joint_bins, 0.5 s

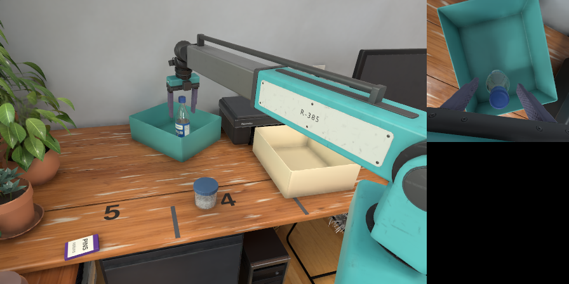R joints 28 91 353 0 -83 0, 850 -434 170, 12 -7 -99, -48 -88 0, 94. Torso joints 645. Camera 196 428 622, 43 -76 -49, -86 -51 3

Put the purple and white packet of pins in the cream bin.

125 151 124 129 105 127 254 128
